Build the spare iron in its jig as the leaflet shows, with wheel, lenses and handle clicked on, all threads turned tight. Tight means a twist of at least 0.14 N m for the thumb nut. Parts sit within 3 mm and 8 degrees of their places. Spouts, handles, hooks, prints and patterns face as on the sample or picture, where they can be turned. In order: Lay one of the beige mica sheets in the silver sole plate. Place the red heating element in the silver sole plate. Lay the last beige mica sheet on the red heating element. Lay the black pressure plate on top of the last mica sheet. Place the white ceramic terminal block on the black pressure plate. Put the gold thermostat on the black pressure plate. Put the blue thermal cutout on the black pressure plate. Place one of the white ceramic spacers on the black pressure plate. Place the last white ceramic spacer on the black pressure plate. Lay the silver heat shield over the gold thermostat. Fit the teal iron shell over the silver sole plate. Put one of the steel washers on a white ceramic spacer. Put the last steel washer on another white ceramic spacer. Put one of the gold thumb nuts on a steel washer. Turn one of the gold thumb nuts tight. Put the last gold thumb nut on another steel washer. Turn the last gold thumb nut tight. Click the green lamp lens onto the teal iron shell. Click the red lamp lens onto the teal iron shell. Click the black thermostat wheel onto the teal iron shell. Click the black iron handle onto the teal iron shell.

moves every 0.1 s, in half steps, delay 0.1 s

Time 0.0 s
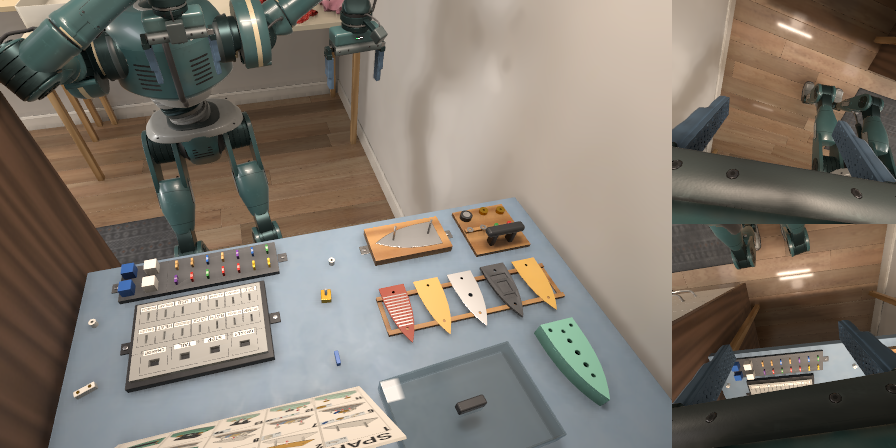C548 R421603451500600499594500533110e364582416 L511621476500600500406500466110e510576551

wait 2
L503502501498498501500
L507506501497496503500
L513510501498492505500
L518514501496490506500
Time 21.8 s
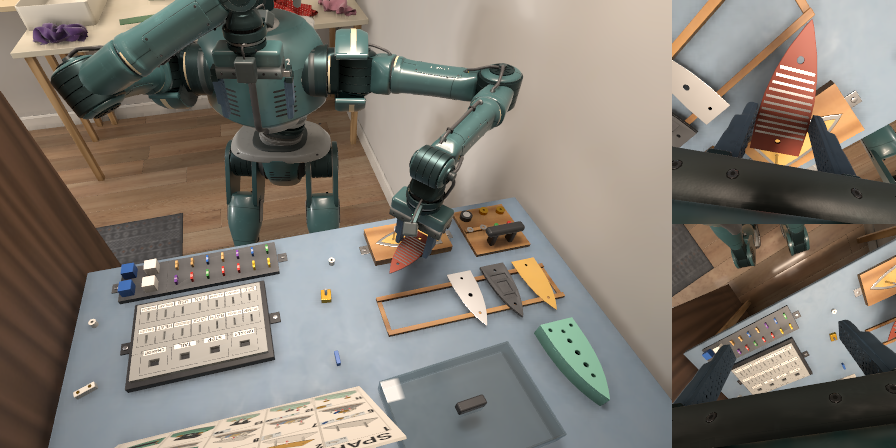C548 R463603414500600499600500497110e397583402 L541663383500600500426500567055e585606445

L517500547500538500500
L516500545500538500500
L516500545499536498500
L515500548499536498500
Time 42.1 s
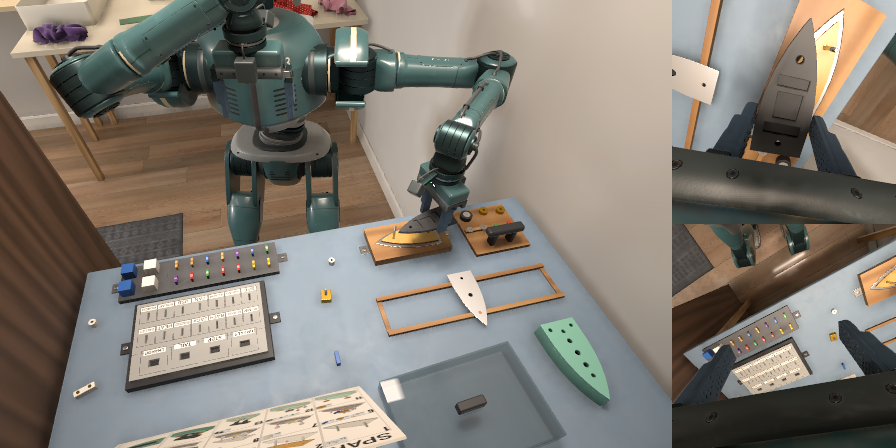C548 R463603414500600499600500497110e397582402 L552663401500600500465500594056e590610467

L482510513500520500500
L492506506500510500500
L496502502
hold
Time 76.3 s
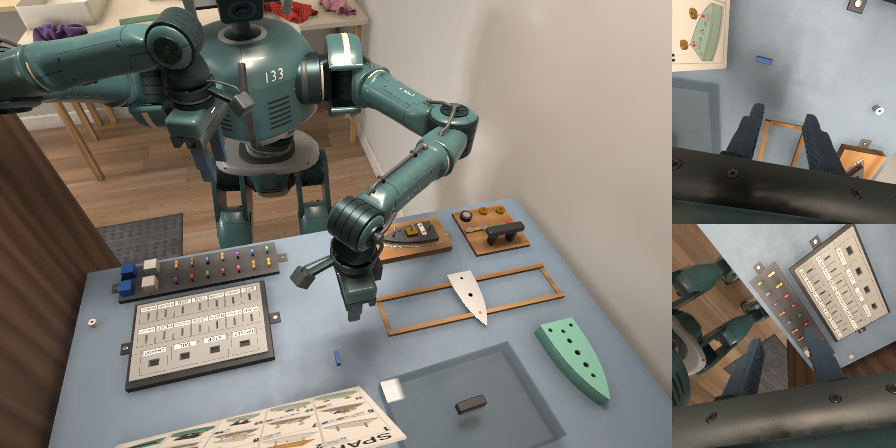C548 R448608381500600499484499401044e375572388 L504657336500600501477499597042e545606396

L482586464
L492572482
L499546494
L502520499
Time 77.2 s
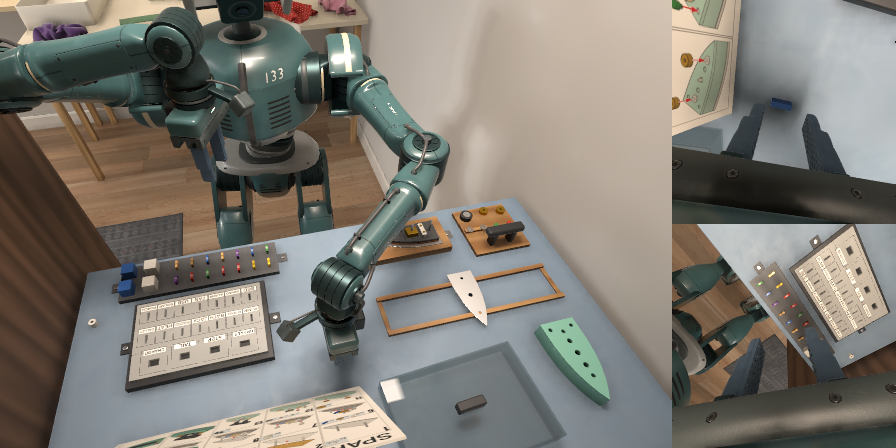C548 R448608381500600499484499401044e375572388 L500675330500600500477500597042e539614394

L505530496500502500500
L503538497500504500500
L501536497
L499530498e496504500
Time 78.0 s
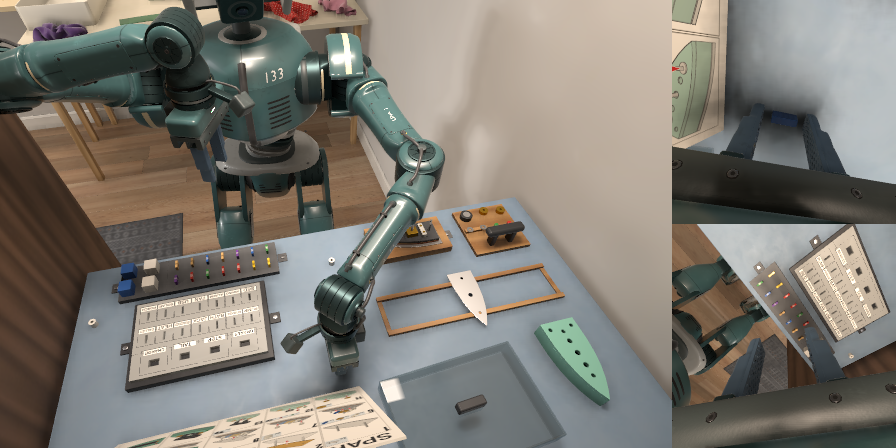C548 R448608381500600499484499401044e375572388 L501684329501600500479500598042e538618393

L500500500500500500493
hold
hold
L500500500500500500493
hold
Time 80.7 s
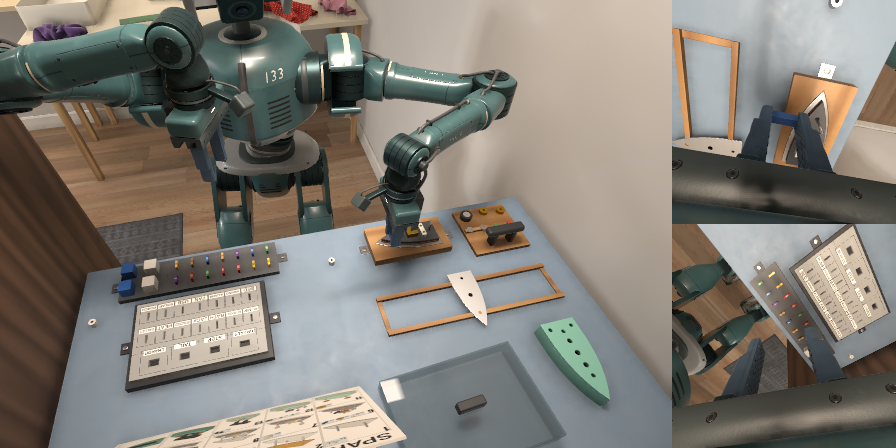C548 R448608381500600499484499401044e375572388 L532660389501600499480501598025e583608445

L540534574
L528558553
L515562528
L504552509
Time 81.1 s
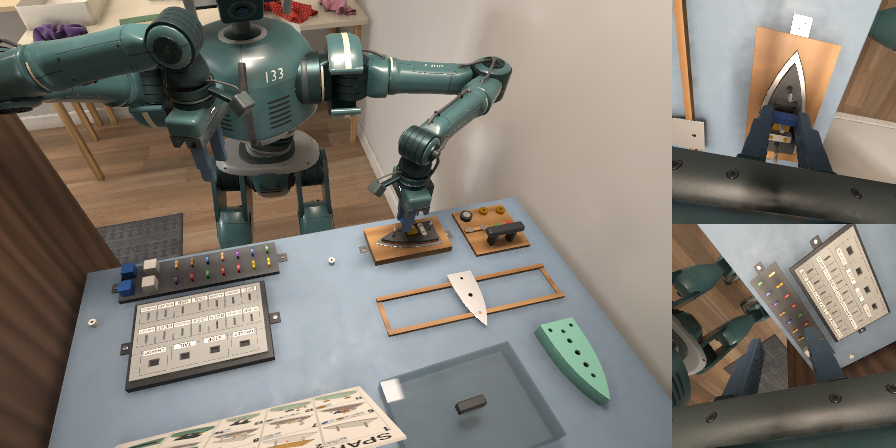C548 R448608381500600499484499401044e375572388 L539671402501600500480500598025e585611461

L500528500
L499508498
hold
L500500500
L500502500
L499508498500498500500
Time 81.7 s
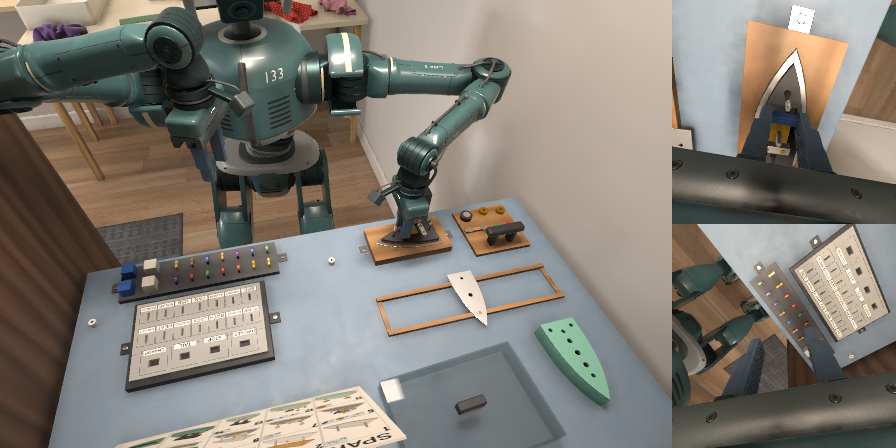C548 R448608381500600499484499401044e375572388 L539674402501600500480500598025e585611460

L499514498
L499516498500498500500
L502512499
L500506500
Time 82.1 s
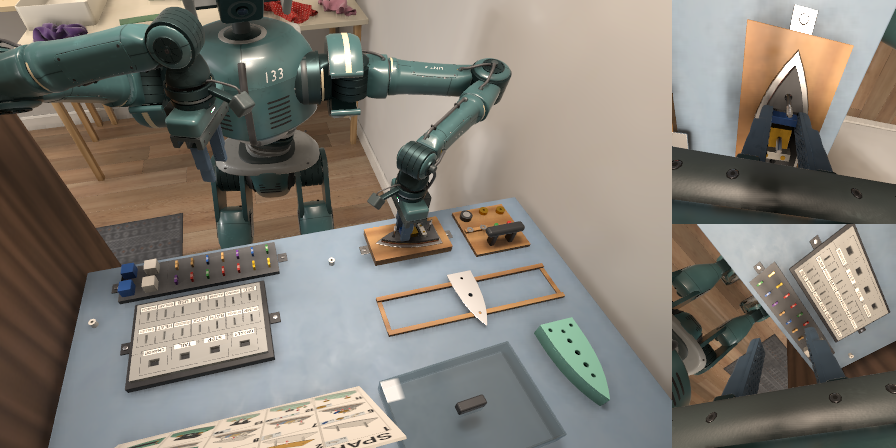C548 R448608381500600499484499401044e375572388 L539677401501600500478500598025e585612460

L500502500
hold
hold
L500502500500500500510
L500502500500500500509
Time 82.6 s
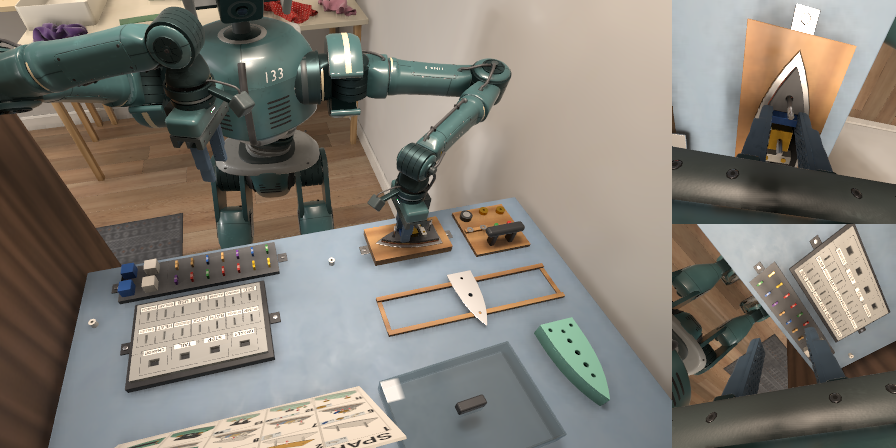C548 R448608381500600499484499401044e375572388 L539677401501600500478500598026e585612459

hold
hold
L500488500
L500466500
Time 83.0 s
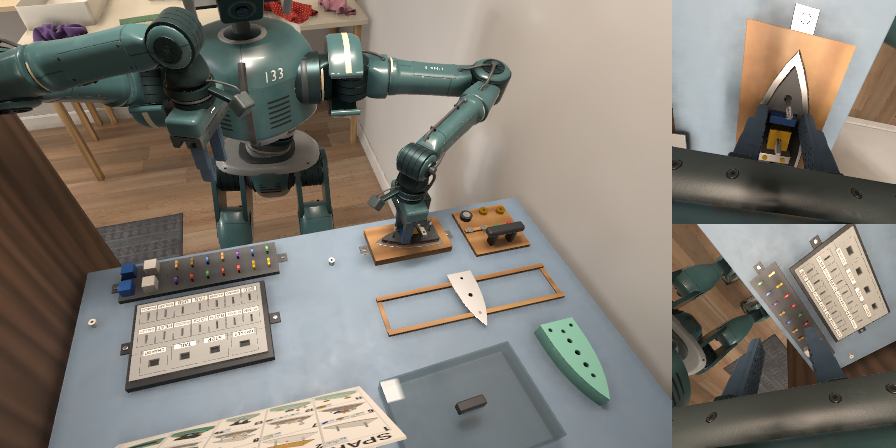C548 R448608381500600499484499401044e375572388 L539676401501600500478500598034e585612460

L497436499
L495410498500500500497
L480404494
L457412487e494478448
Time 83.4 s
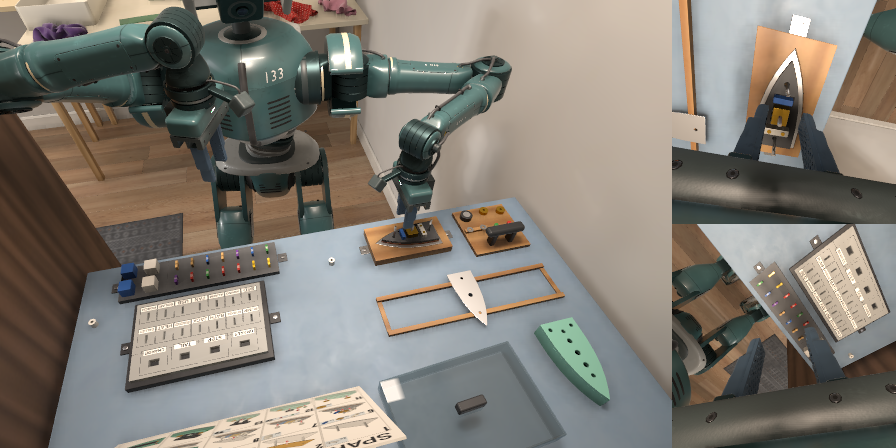C548 R448608381500600499484499401044e375572388 L535656400500600500478500598031e585609458

L433430478e485468417
L413456471e476470397
L402482467
L399502466
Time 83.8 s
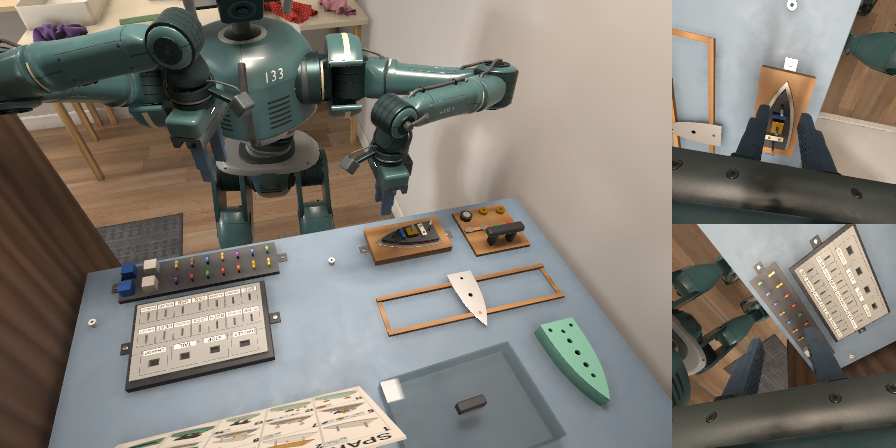C548 R448608381500600499484499401044e375572388 L516648394501600500478500598031e580603437

L405528468
L415554472499498503500
L436576479
L459594486e474536461
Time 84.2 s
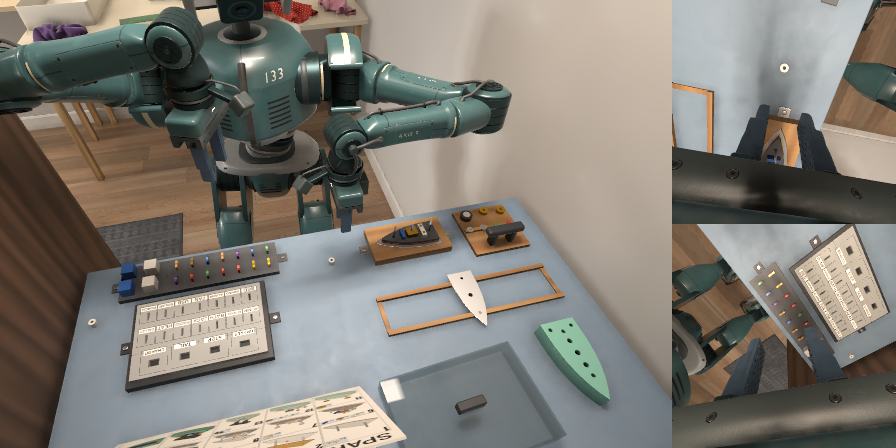C548 R448608381500600499484499401044e375572388 L500658388501600500477500597031e569606418

L476590491e483534477
Re502502499 L489570496e491528491
L497544499
L502520499
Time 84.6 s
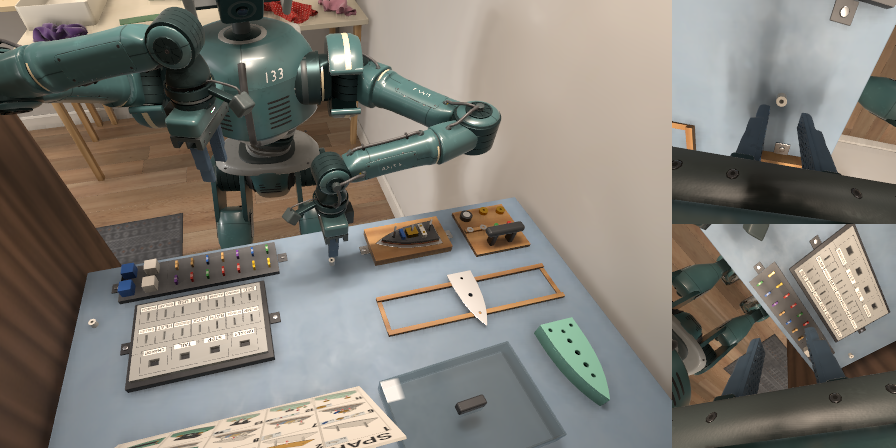C548 R448608381500600499484499401044e375572388 L497674387500600500477500597031e567612414

hold
L501500502
hold
L502506499
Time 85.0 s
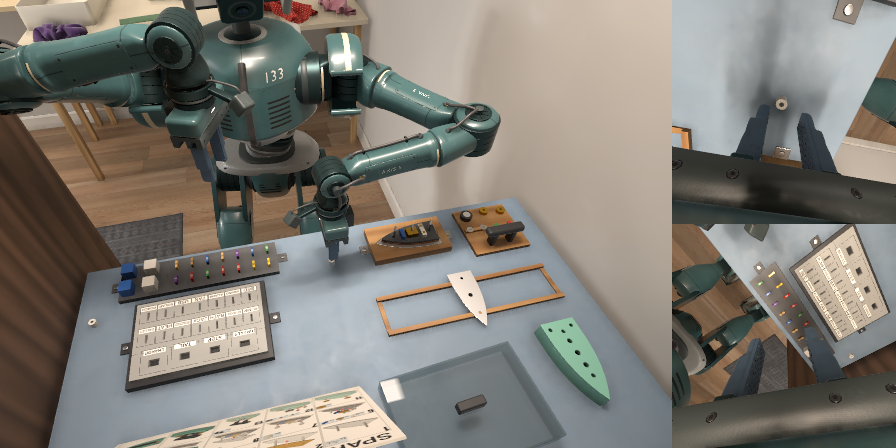C548 R448608381500600499484499401044e375572388 L497675387500600500477500597031e567612414

L503520497
L502532495
L501538497
L500534500
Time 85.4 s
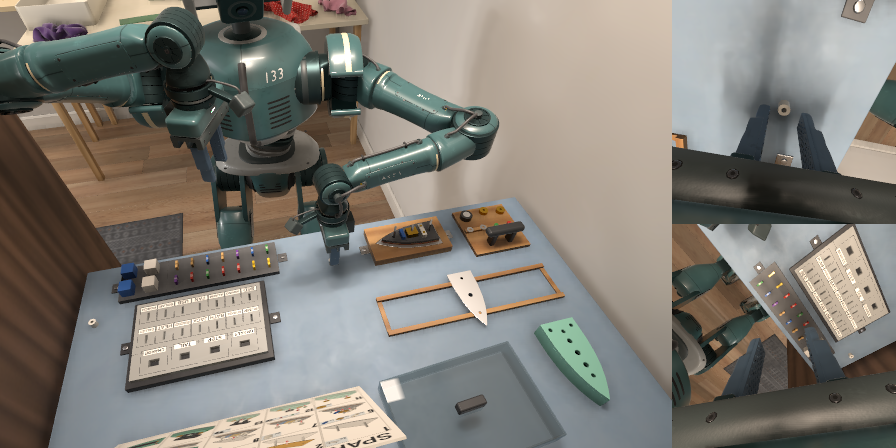C548 R448608381500600499484499401044e375572388 L498682387500600500478500597031e567615414

L500524500
L500514500
hold
hold
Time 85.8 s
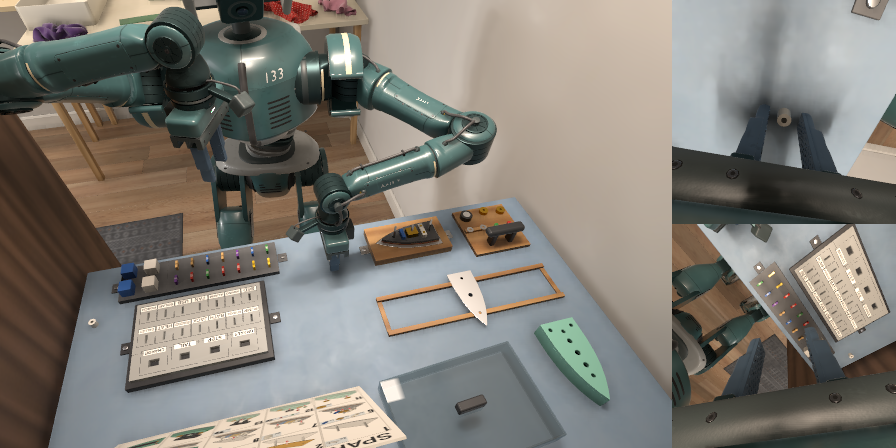C548 R448608381500600499484499401044e375572388 L498684387500600500478500597031e566617414

L500500500500500500493
hold
L500500500500500500493
hold
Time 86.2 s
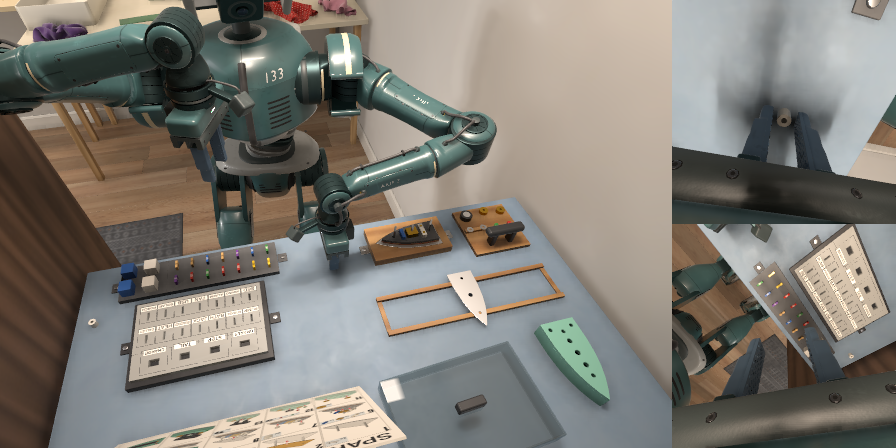C548 R448608381500600499484499401044e375572388 L498684387500600500478500597019e566617414

L500500500500500500493
hold
L500500500500500500495
hold
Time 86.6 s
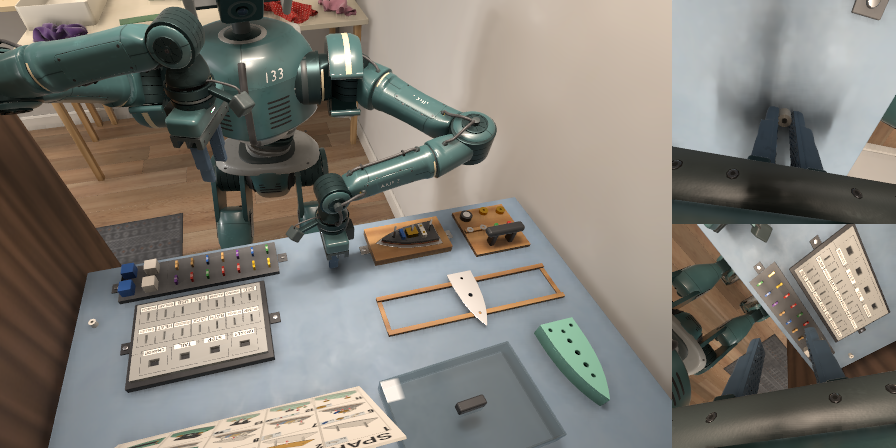C548 R448608381500600499484499401044e375572388 L498684387500600500478500597013e566617414

L500500500500500500495
L500500500500500500504
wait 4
L502480499
L504456500
L518434505
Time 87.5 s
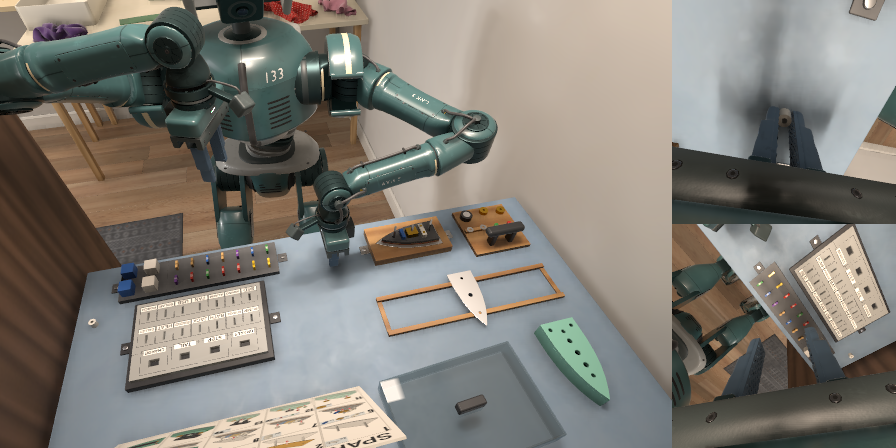C548 R448608381500600499484499401044e375572388 L498680387500600499477501597013e567615415

L534424511
L557432518
Re502500499 L574446524e546472573
L585464528
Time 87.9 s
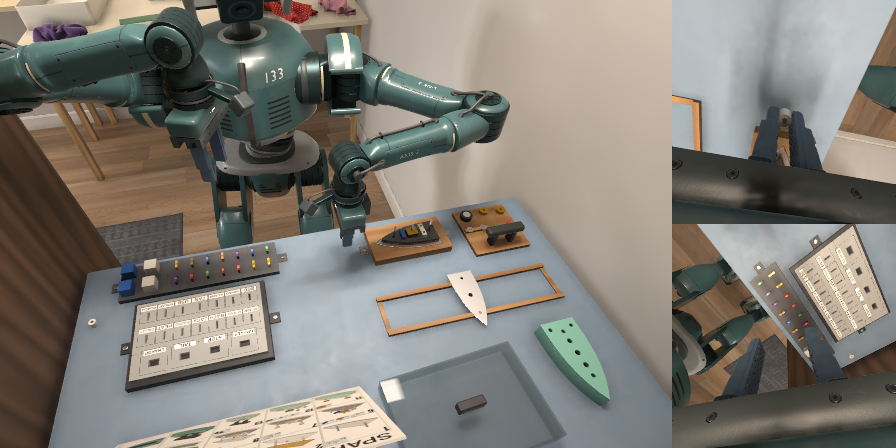C548 R448608381500600499484499401044e375573388 L512664391500600499477501597013e576608427

L590480530501500497500
L593490531
L592496529
L592500529
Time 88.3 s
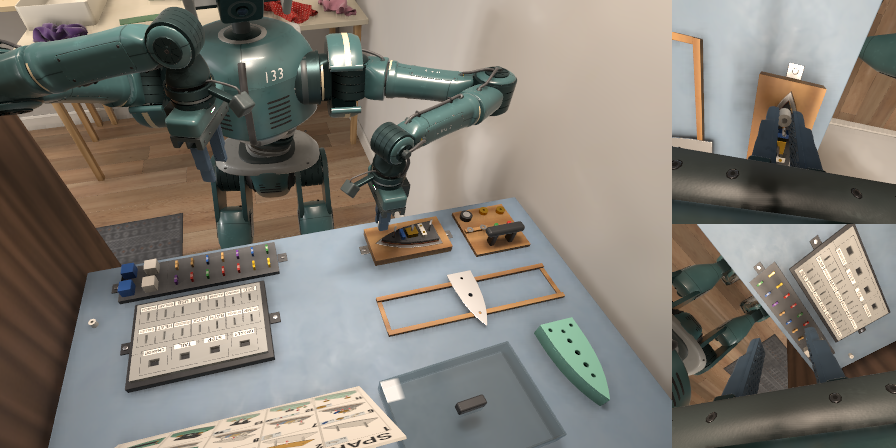C548 R448608381500600499484499401044e375573388 L532662398500600500477500597013e584609449

L595500530
L592502529
L587504527
L566510521
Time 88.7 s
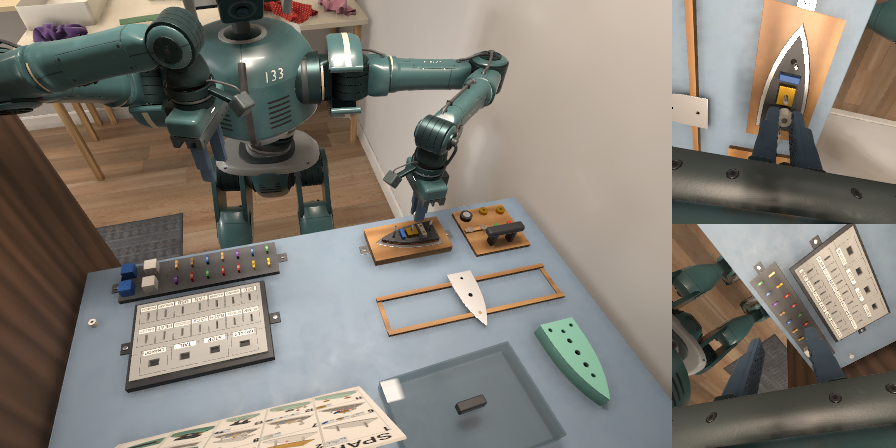C548 R448608381500600499484499401044e375573388 L552662405500600500477500597013e585610470

L541514512
L520510504
L507504501
hold
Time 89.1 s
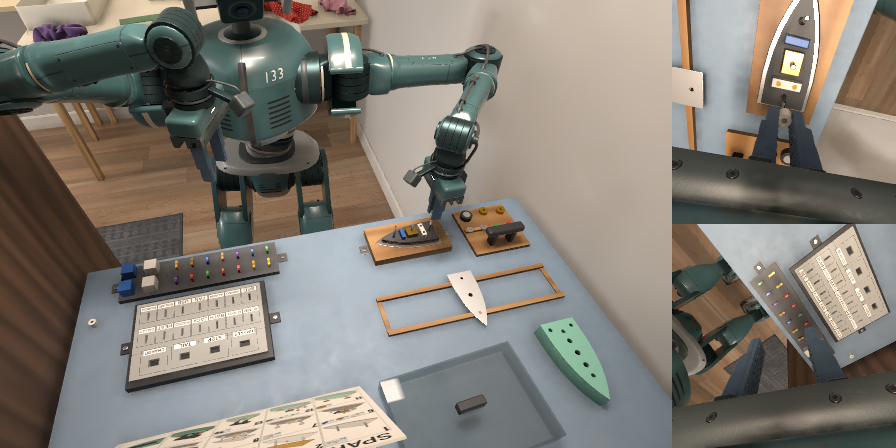C548 R448608381500600499484499401044e375573388 L556664406501600500477500597013e584610475

hold
L497510499499498503500
L497518499
L499518498
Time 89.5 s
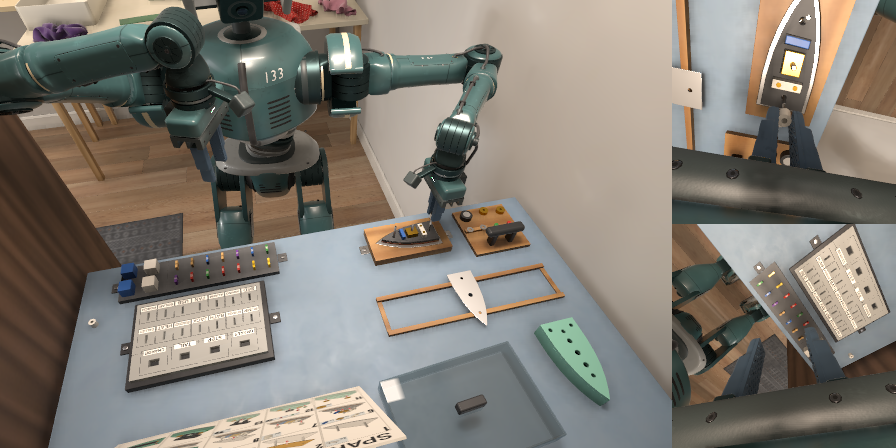C548 R448608381500600499484499401044e375573388 L556666406500600500477500597013e584610475

L500514500
L500508500
hold
hold
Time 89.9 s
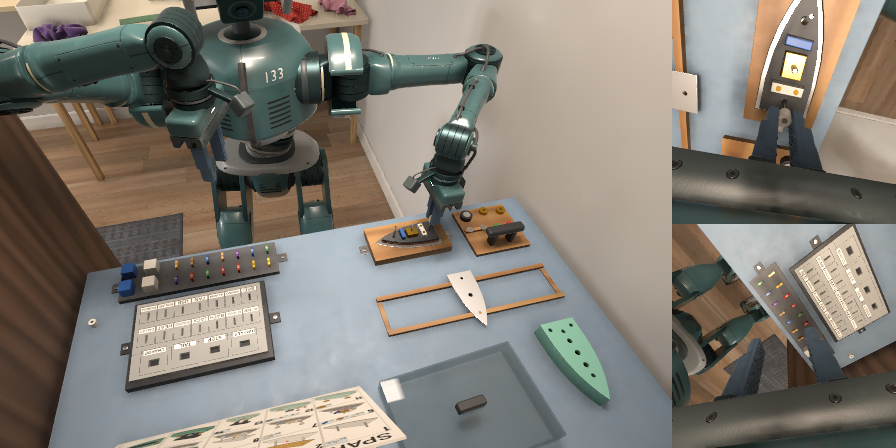C548 R448608381500600499484499401044e375573388 L556668406500600500477500597013e584610475

L500512500
L500526500
L500530500
L499528498
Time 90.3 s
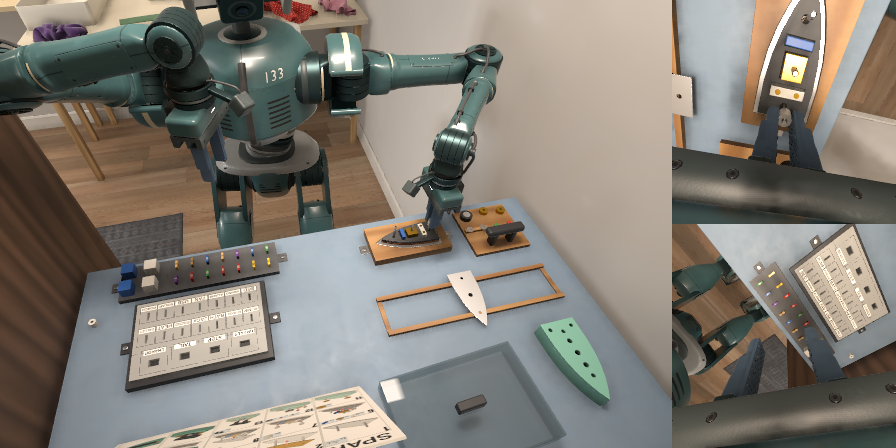C548 R448608381500600499484499401044e375573388 L556673406500600500477500597013e584610475

L499522498
L500514500
L500506500
hold
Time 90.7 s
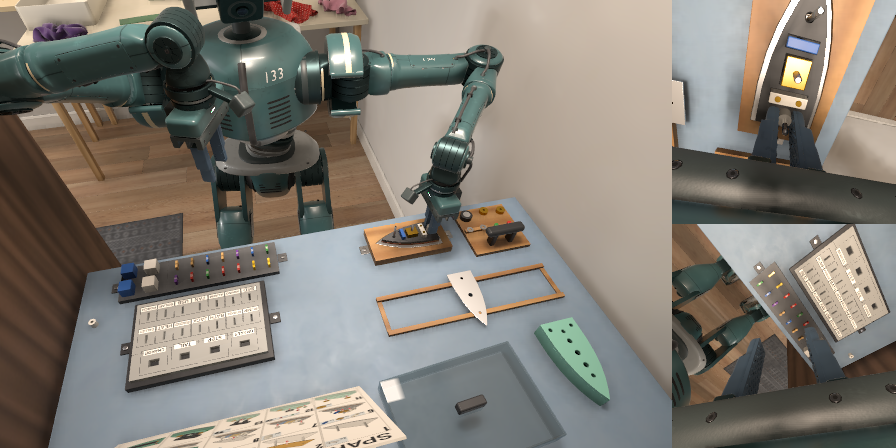C548 R448608381500600499484499401044e375573388 L556676405500600500477500597013e585610474

hold
L500502500500500500510
hold
hold
hold
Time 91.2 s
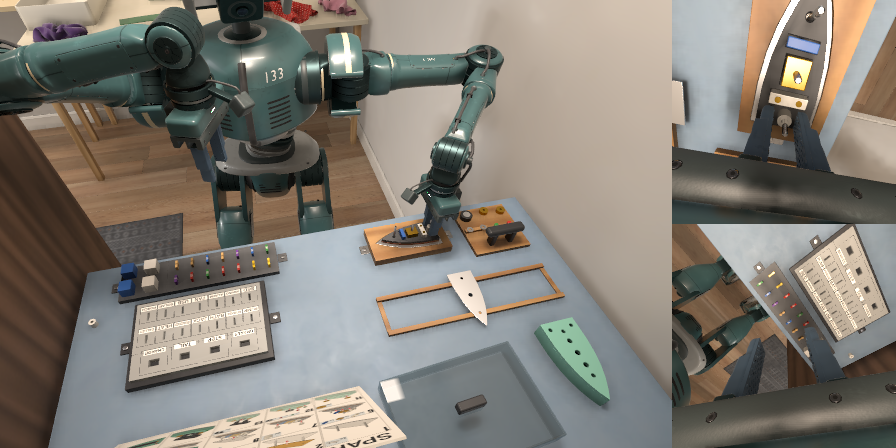C548 R448608381500600499484499401044e375573388 L556676405500600500477500597023e585610474

L500486500
L500464500
L500438500
L500412500
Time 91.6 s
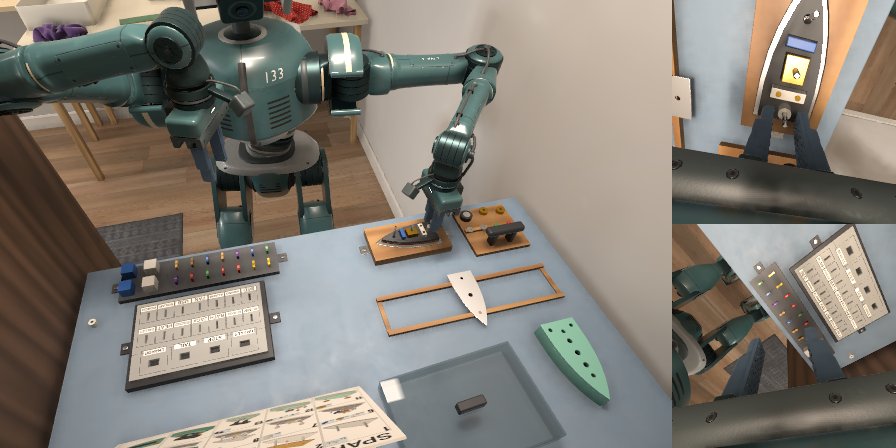C548 R448608381500600499484499401044e375573388 L556666405500600500477500597023e584610475

L498400495
L493398485
L489402470
L485406456
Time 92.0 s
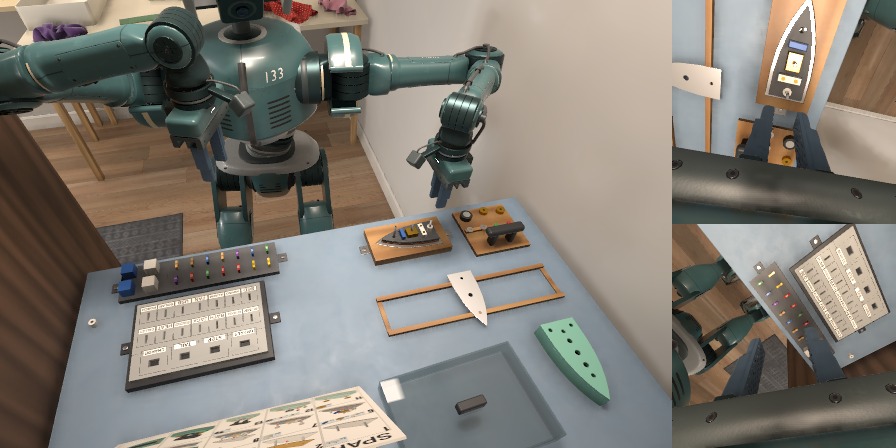C548 R448608381500600499484499401044e375573388 L554646402500600499476501597023e585609469

L478418442e495476410
L473434426e489468402
L470450413e481464399
L466466406
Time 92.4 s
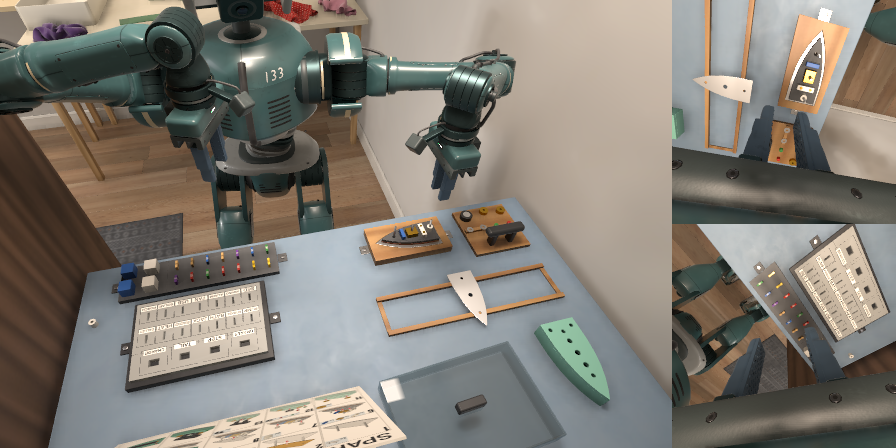C548 R448608381500600499484499401044e375573388 L549631386500600500476500597023e583603448

L465482402
L464494400
L464500400
L463502398
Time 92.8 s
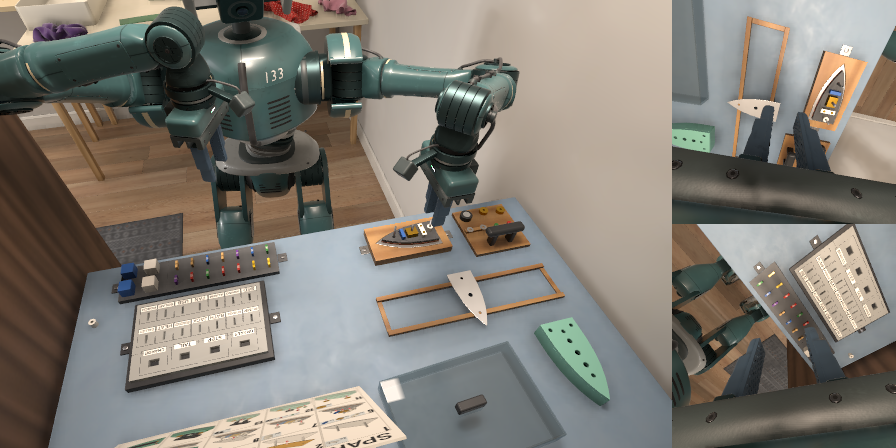C548 R448608381500600499484499401044e375573388 L541628364500600500476500597023e574598427

L466502399e442482421
L466504399
L470508413
L479518439
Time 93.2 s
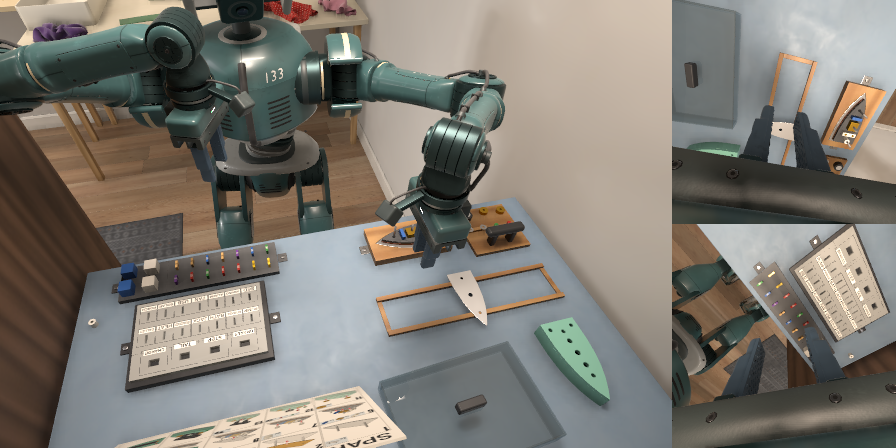C548 R448608381500600499484499401044e375573388 L533629342500600500476500597023e561595410

L491518465
L498510486
hold
hold
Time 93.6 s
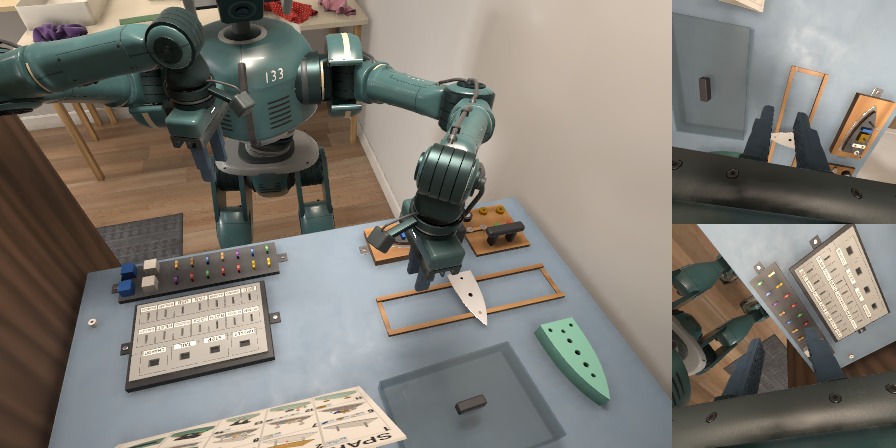C548 R448608381500600499484499401044e375573388 L532630339500600500476501597023e557596407

hold
B499504502
B496510506
B492517510
L503500501 B490523513
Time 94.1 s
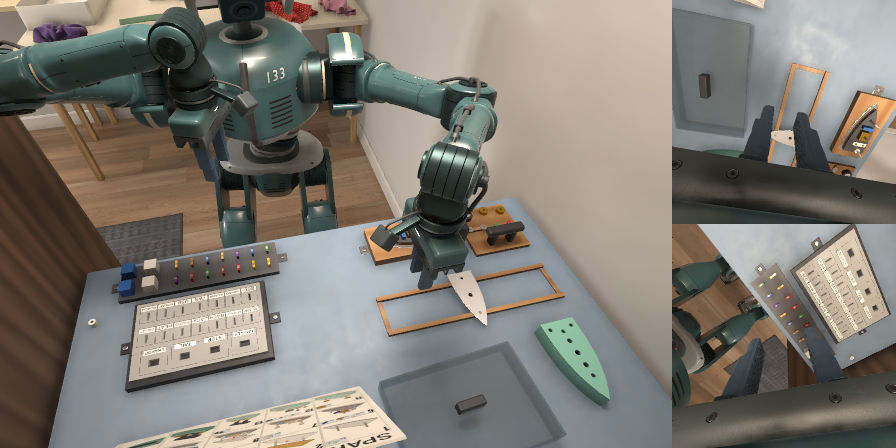C548 R453608383501600499486499401044e380573389 L538631342501600500475501597023e562596411

B488528516
B486531518
B485532519
B486532518
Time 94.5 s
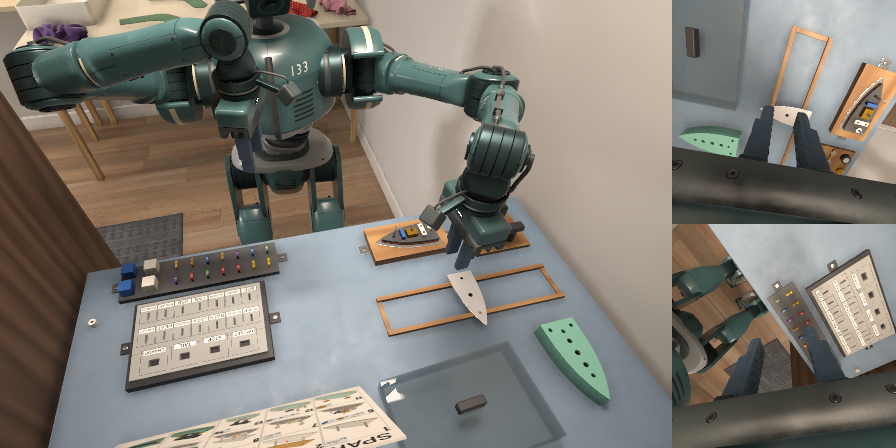C548 R469608390500600499490499400044e397573393 L555631352501600500470501595023e578596424

B487531518
B488529517
B489525514
B491519511
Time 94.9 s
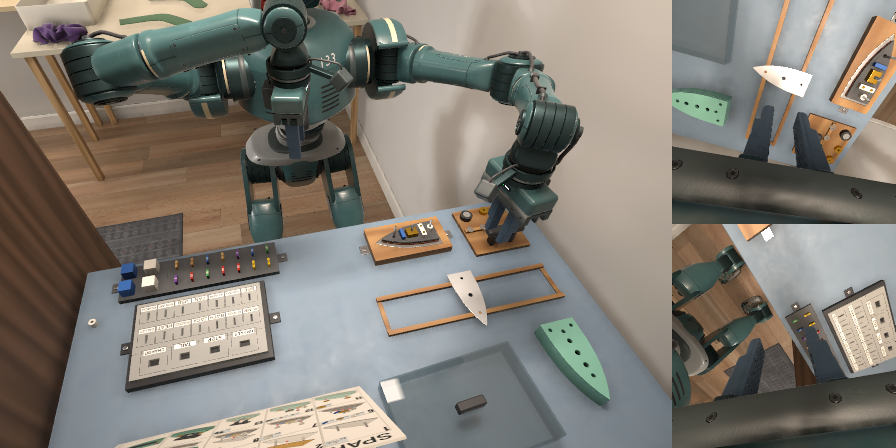C548 R486608398500600499496499400044e414573397 L574631366500600499465501594023e593596438

B494512508
B497506504
hold
hold
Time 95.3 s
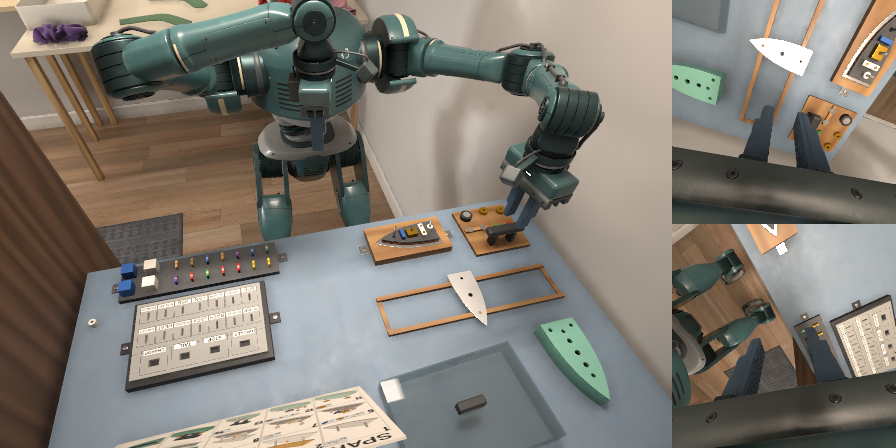C548 R492608402500600499498499400044e418573398 L581630371500600499463501593023e596596442

hold
hold
hold
R480510485500500500493
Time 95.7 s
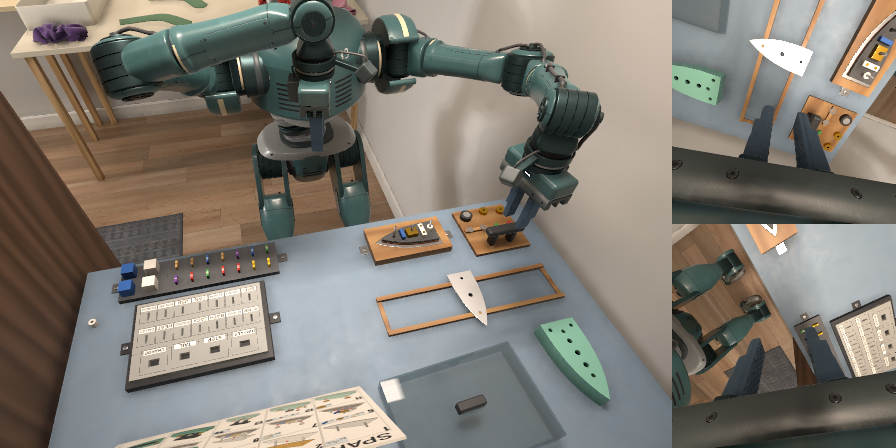C548 R492608402500600499498499400044e418573398 L581630371501600500463501593023e596596442

R457520469500498500500
R437530454500496500492
R424536444500496500500
R418540440500496500500
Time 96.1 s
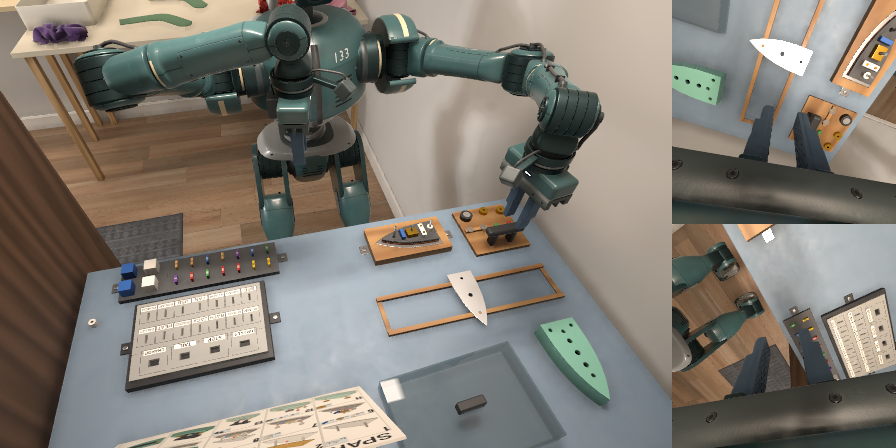C548 R477615390501600499500499400032e406580398 L581630371501600499463501593023e596596442

R418540440500496500500
R420540439500494500500
R420540439e441530520
R417540438499496503500
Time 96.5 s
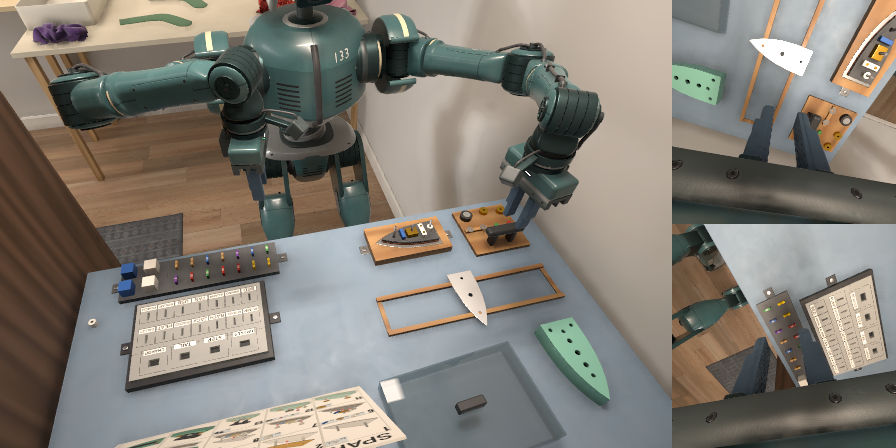C548 R461623378501600500503500400032e391588401 L581631371501600500463501593023e596596442

R417540438498494501500
R418540440500494500500
R418540440500496500500
R418540440498496501500
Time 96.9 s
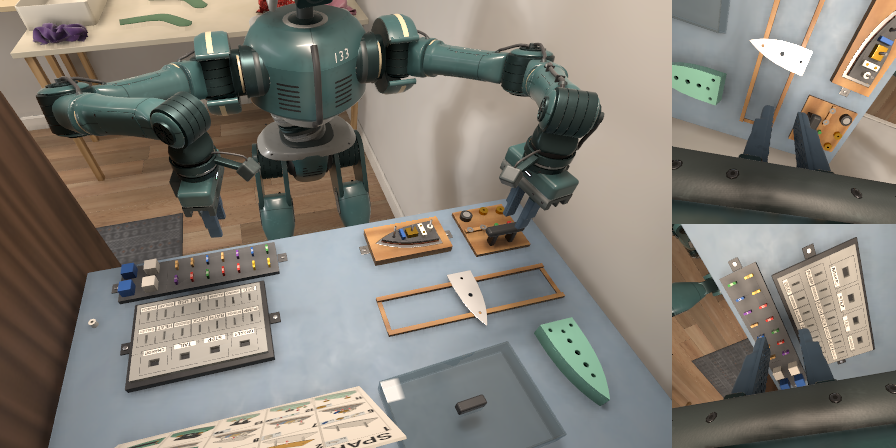C548 R443632364501600500507500400032e381596405 L581630371501600499463501593023e596596442

R417540438498496501500
R419540438500496500500
R420540439500494500500
R418538440499494503500e492510506
